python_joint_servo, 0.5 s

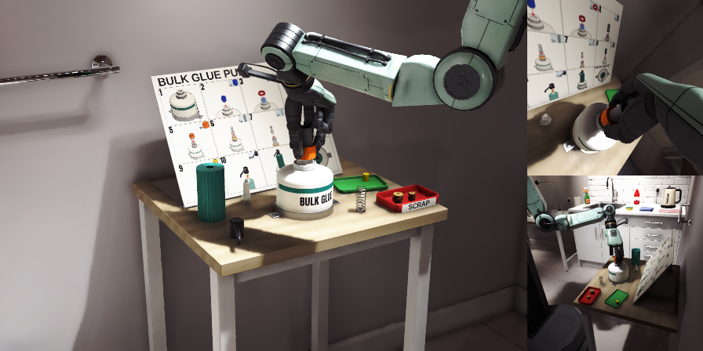R joints -28 10 90 -38 -99 86, 549 112 142, 1 0 -100, 44 -90 0, 36, tips 19 28 149, 31 83 150, 8 83 150, -13 51 67. Torso joints 768. Camera -647 963 607, 80 -50 -34, -53 -85 -1
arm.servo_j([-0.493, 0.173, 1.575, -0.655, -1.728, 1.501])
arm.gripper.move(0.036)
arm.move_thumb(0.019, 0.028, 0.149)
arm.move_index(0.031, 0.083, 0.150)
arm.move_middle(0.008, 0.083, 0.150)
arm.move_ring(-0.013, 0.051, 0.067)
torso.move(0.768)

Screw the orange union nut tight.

arm.servo_j([-0.490, 0.274, 1.440, -0.638, -1.885, 1.750])
arm.gripper.move(0.021)
arm.move_thumb(0.023, 0.043, 0.146)
arm.move_index(0.030, 0.076, 0.148)
arm.move_middle(0.008, 0.075, 0.148)
arm.move_ring(-0.013, 0.050, 0.068)
